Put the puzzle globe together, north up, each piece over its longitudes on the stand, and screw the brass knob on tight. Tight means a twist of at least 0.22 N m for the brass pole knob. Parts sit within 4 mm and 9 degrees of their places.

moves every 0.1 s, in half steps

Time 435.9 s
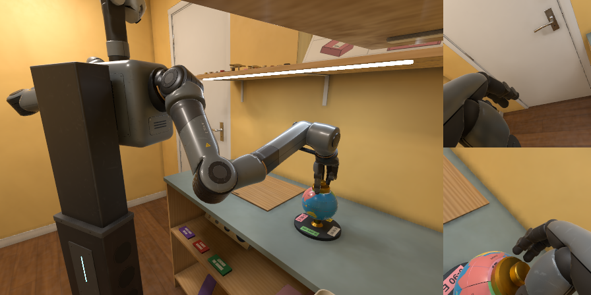C514 R584578428500600500562500578073t517502624i528591625m506592624r487540567e492547369 L356510564501600500458500409096t517513622i529394623m506393625r482393621e299505478

hold
hold
Rt500503500i500498500m500497500
Rt500509500i499492500m500492500
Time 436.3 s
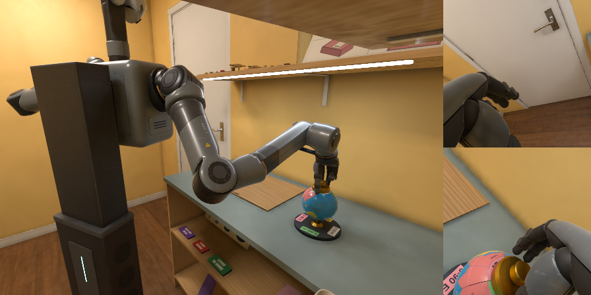C514 R584578428500600500562500578071t517503624i528590625m506590625r487540567e492547369 L356510564501600500458500409096t517513622i529394623m506393625r482393621e299505478

Rt500512500i499489500m500488500
Rt500511500i499489500m500489500
Rt500506500i500498500m500497500r500500499
Rt501512499i500495500m500495499r500500497
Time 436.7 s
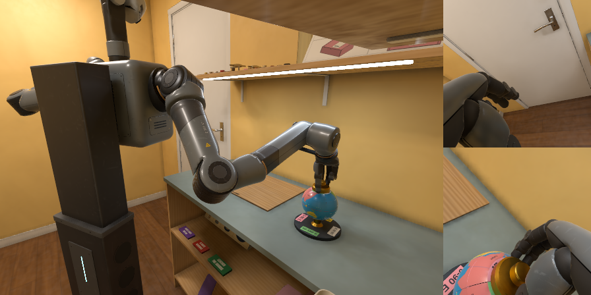C514 R584578428500600500562500578053t517513624i527582625m506582625r487540566e492547369 L356510564501600500458500409096t517513622i529394623m506393625r482393621e299505478

Rt502522497i499491499m500491498
Rt502523496i499489499m500489498r500500497
Rt502526495i499485498m500485497r500500497
R500498500498500501500i499485498r500500497
